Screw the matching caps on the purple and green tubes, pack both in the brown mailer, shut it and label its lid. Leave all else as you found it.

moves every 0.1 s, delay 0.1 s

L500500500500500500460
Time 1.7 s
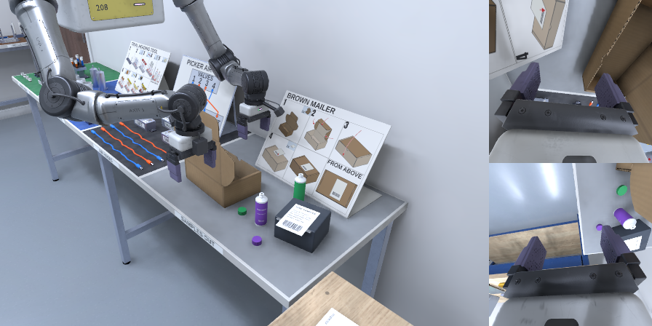C529 R467618447500600500574500567094e388578468 L507634540500600500426500433094e478594616

R504502500499496500500 L500500499500500499460
R510505500497491500500 L499500497501501496460
R515507500495486501500 L496500490
R518508500493483501500 L491500483501502499460
R517507500494484500500 L488501477500503501460
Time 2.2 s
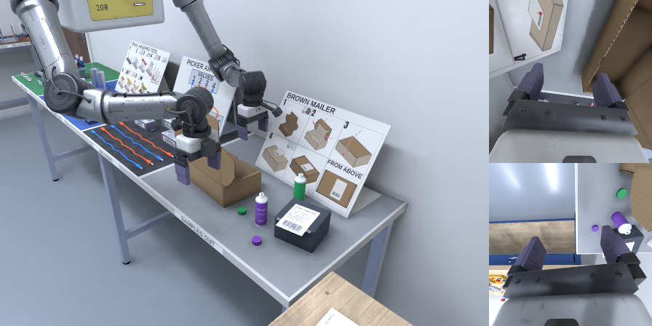C529 R471621447499600495562505578094e391576469 L506634537504600501425503433079e478594614

R513505500496488500500 L487501473499503502460
R508503500497493500500 L488504472499503502465
L491506472500502502500
L494509477500501501500
L497512482499501501500
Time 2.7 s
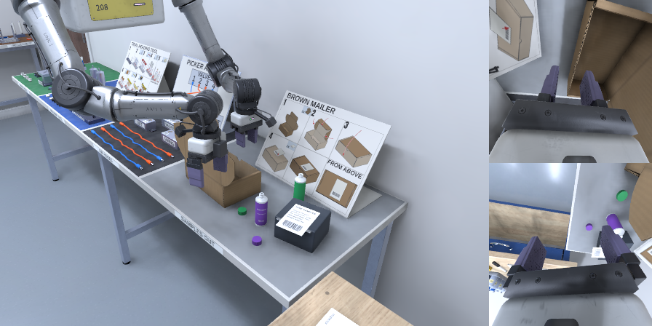C529 R476623447501599488550510586094e396574469 L500636523500600501422501437034e477596602

L499515489
L500516496
L500512499
hold
hold
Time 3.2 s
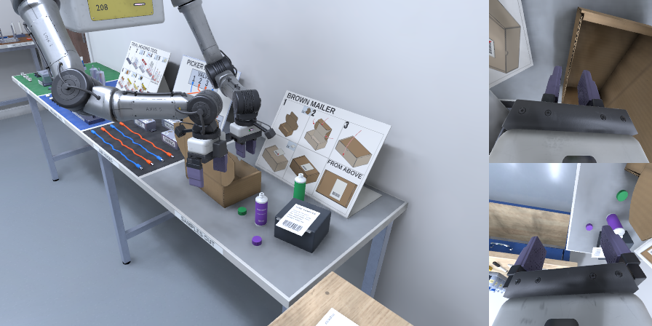C529 R476623447501599488550510586094e396574469 L500643519500600500422500438030e475596597

L500501500
L500510500
L500519500
L500525500
L500527500
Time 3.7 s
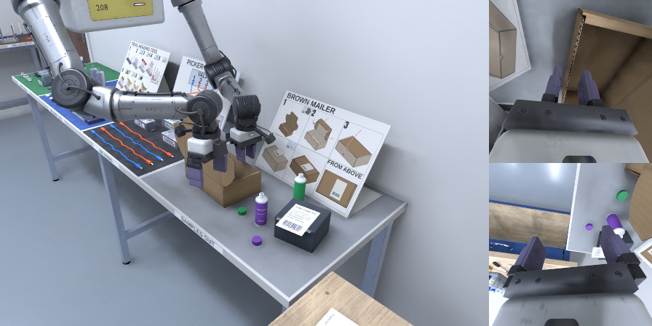C529 R476623447501599488550510586094e396574469 L500649518500600500422500438030e475596596

L500523500
L500517500
L500508500
L500502500
hold
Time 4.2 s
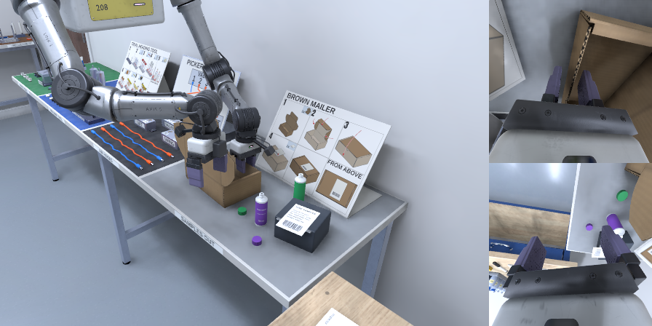C529 R476623447501599488550510586094e396574469 L500658519500600500422500438030e473597594

L500500500500500500470
hold
hold
hold
hold
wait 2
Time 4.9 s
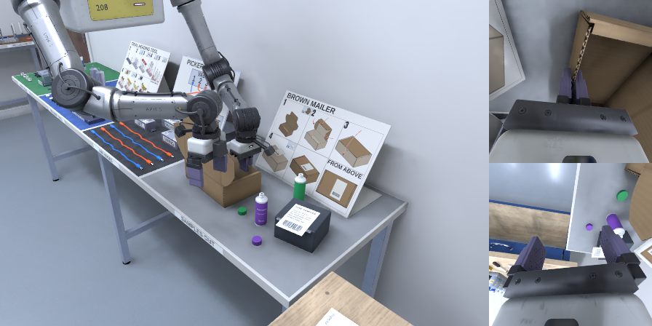C529 R476623447501599489550510586094e396574469 L500658519500600500422500438003e473597594

hold
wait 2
L499500500500502500500
L498500499500503500500
L496500497500505500500
L494500496500508500500
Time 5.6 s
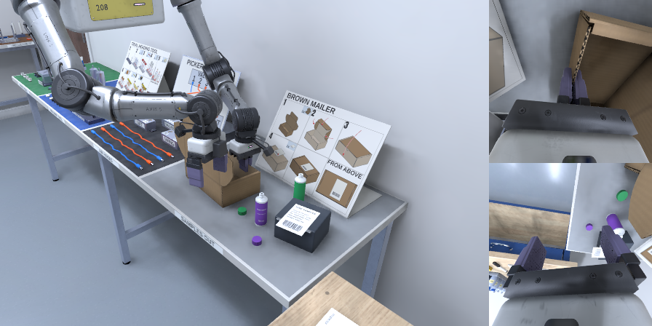C529 R476623447501599489550510586094e396574469 L499658518500600500420500440002e473597594

L492500496500510500500
L490500495500511500500
L489500495500511500500
L489500494500512500500
L489500495500512500500
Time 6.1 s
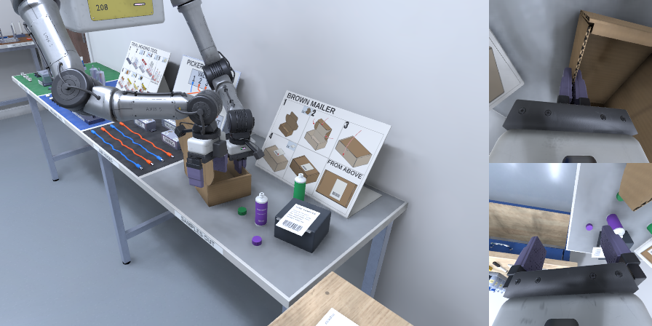C529 R476623447501599488550510586094e396574469 L495658516500600500410500457002e474597593

L489500495500511500500
L489500496500510500500
L491500496500508500500
L494500497500506500500
L496500498500504500522
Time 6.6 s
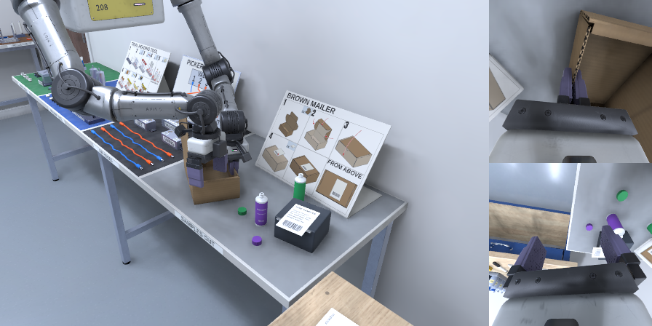C529 R476623447501599488550510586094e396574469 L489658513500600500403500474002e474597592

hold
L499500500
hold
hold
hold
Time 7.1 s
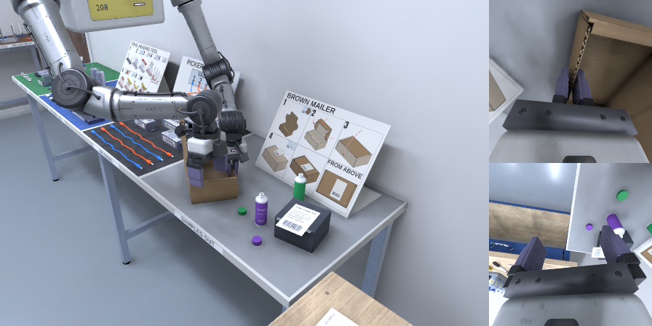C529 R476623447501599489550510586094e396574469 L488658513500600500403500477020e474597592

hold
hold
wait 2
R499495507498498497500 L500490500
R498491513496497495500 L501479500
R498492514496497495500 L502475502502502502500
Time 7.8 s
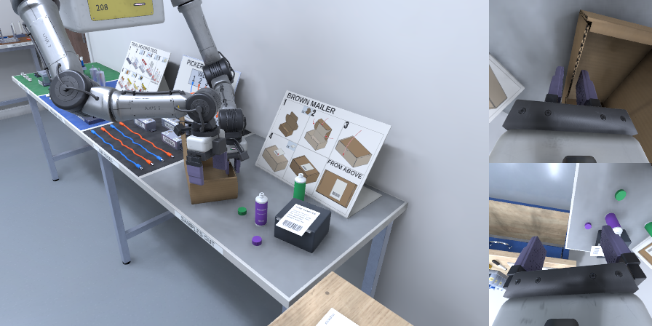C529 R476621449504599487549510587094e394575469 L488655513500600500403500476024e474597592

R500493511497497496500 L503477503505503503500
R500495506 L505485502507503504500
L504494502507503504500
R500500500 L502499502504503503500
hold
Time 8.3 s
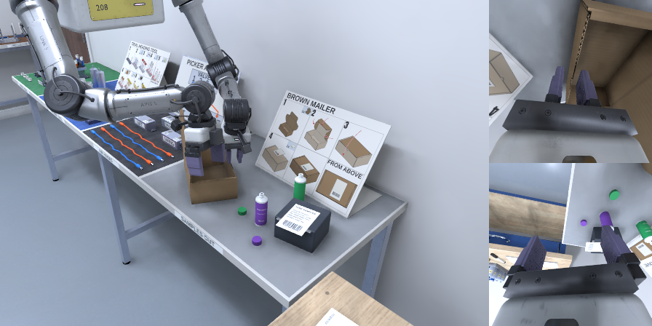C529 R475619453509598483546511588094e390577469 L490647514495599509402497481024e478595590

L500501501501500500500
hold
L500499500
R500495500e499495499 L500495500e501495501
R500487500e499487499 L500488500e501486501
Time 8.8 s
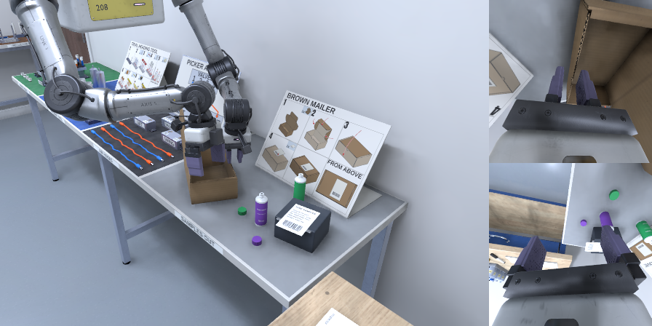C529 R475618453509598483546511588094e390577470 L490647514494599510402496482024e478594590

R501479500e499480499 L501479499e501480501
R501475500e499478499 L501474500e501479501
R500476500e499480499 L500476500e500480501
R499479500e499481500 L499479500e500480500
R499481500500500500500e499481500 L499481500e500480500
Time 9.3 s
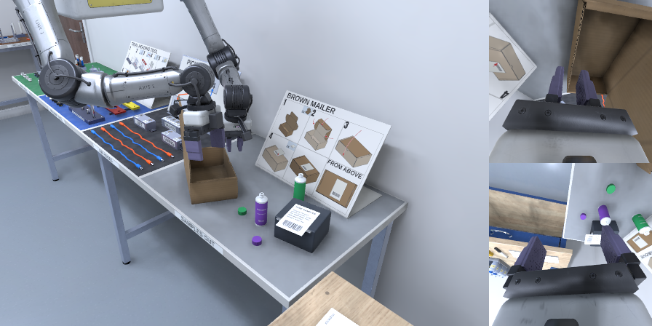C529 R475606453509598483546511588094e390566469 L490634514494599510402496482024e479583590

R500485500e499481501 L500485500e499480500
Re500487502 Le498487500
hold
hold
hold
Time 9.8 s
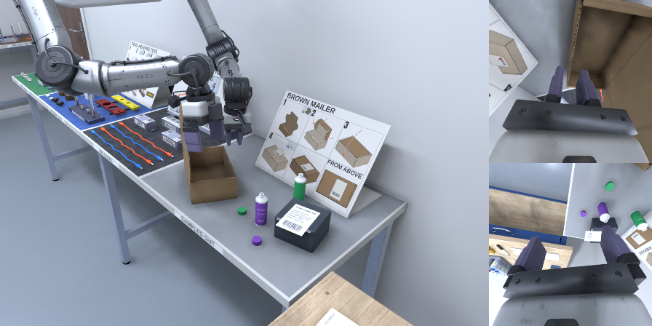C529 R475602453509598483546511588094e390560469 L490630514494599510402496482024e478577590

L501499500
hold
B502500497
B505500491
B509500483
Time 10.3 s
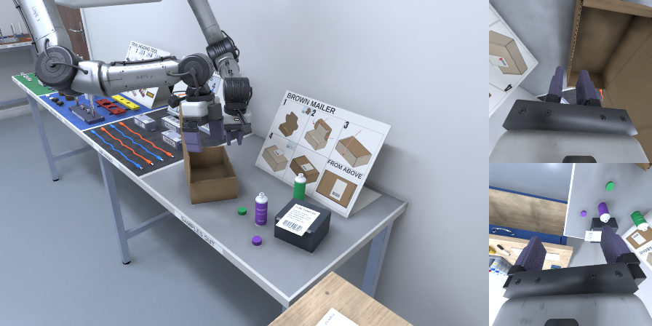C529 R475602453509598483547511588094e390560469 L490630514494599510402496482024e479577589

B513500476
B517501470
B521501464
B526501458
B530503452
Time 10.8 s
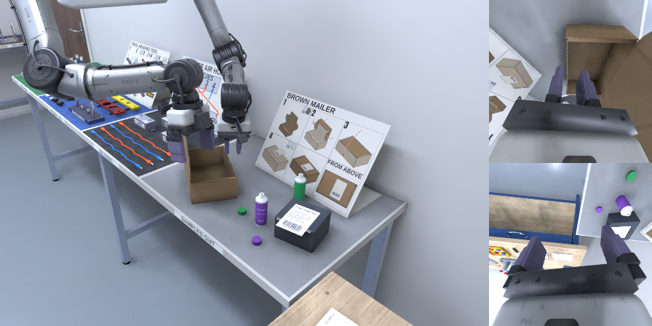C529 R468602438507598482556511582094e385560464 L489630496496599511400496493024e485577575

B534505447
B537507441
B541509436
B545511432
B549515428
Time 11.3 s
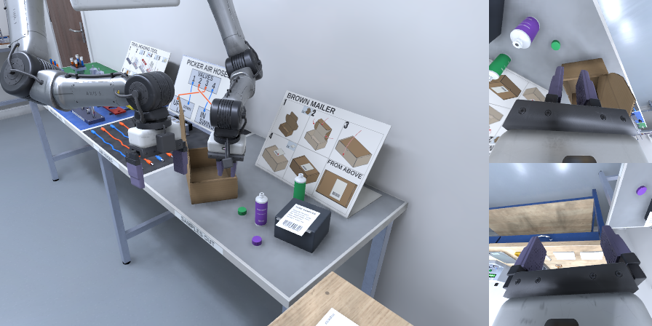C529 R452602410503598481572511568094e378560454 L486630463498599512401496515024e499577542

B551520425
B552524422
B554527420
B554531417
B553536416
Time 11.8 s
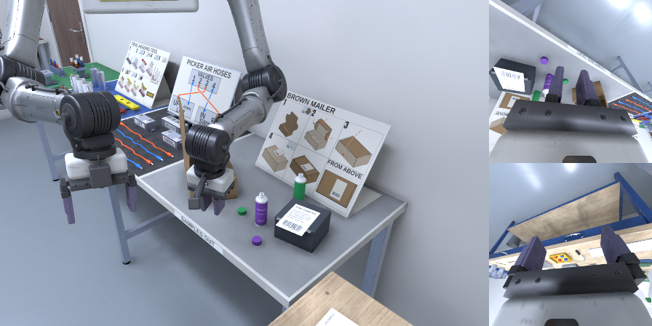C529 R431602380498598481589511544094e372560444 L479630421501599512410496543024e513577494

B551540416
B549544415
B546546415
B542548416
B537549418
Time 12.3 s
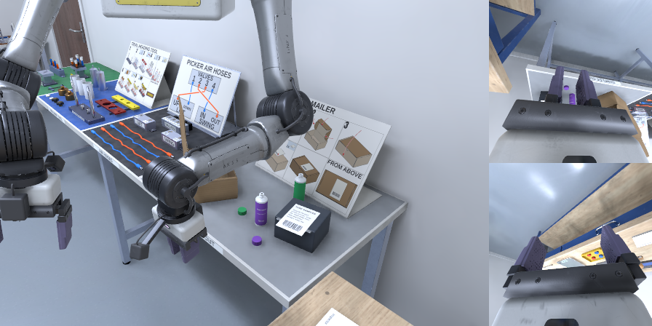C529 R409602361492598483598511514094e372560440 L468630384505599510428496569024e522577443

B533550420
B529549423
B524548426
B519546429
B516543433
